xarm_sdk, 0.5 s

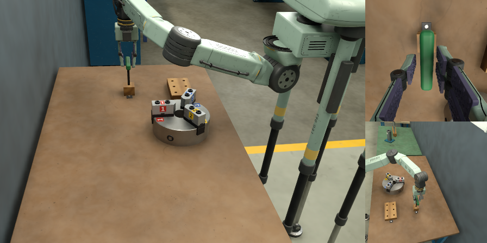R 718 -280 963, 0 0 -100, -100 0 0, 30. Base. Camera 745 1013 1544, -16 -82 -55, -99 16 5
arm.set_servo_cartesian([718.2, -280.4, 962.8, 180.0, 0.0, -89.9])
arm.set_gripper_position(213)
base.move(0.0, 0.0, 0.0)

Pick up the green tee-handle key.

arm.set_servo_cartesian([717.5, -280.5, 955.1, 180.0, 0.0, -89.7])
arm.set_gripper_position(0)
base.move(-0.2, -0.1, 0.0)
